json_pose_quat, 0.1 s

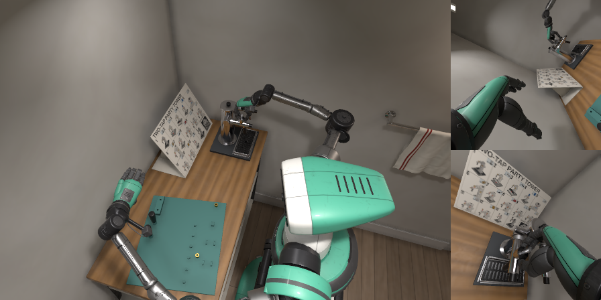R 405 -579 1030, 1 -1 -100, 96 -27 1, 20, tips 14 28 124, 23 66 125, 6 60 123, -10 43 56, -22 42 51. L 641 28 1162, 42 -50 -76, 14 86 -49, 96, tips 15 12 123, 21 -106 124, 4 -106 125, -13 -107 122, -28 -104 102. Base. Camera 169 502 2084, 18 -62 -76, -95 -30 2
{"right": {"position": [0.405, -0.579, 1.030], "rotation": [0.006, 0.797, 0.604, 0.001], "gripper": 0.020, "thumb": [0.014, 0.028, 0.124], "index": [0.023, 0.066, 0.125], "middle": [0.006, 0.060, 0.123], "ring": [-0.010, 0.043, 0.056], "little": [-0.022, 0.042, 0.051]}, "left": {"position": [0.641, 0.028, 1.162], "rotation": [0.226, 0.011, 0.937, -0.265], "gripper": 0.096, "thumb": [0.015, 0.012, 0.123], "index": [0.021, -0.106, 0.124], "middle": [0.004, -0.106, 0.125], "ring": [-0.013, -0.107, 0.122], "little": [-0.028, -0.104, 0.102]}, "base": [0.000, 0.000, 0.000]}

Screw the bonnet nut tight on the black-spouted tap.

{"right": {"position": [0.406, -0.577, 1.030], "rotation": [0.005, 0.797, 0.604, 0.001], "gripper": 0.002, "thumb": [0.028, 0.059, 0.111], "index": [0.021, 0.049, 0.119], "middle": [0.006, 0.055, 0.121], "ring": [-0.010, 0.043, 0.055]}, "left": {"position": [0.642, 0.029, 1.161], "rotation": [0.225, 0.011, 0.937, -0.265]}}
